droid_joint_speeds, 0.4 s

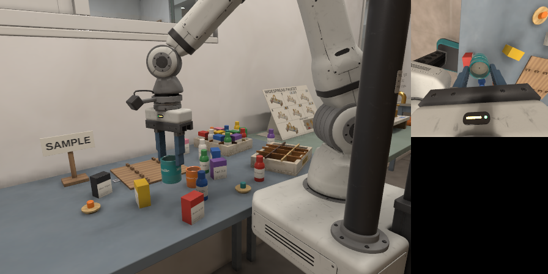R joints -59 12 122 1 46 -54, 273 354 161, 0 1 -100, 93 38 0, 48. Torso joints 520. Base. Camera -289 583 368, 83 -49 -25, -51 -86 -3

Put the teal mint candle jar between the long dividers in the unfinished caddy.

[0.47, -0.33, 0.41, 0.00, -0.06, -0.37, 0.67, 0.000, 0.000, 0.000, 0.000]
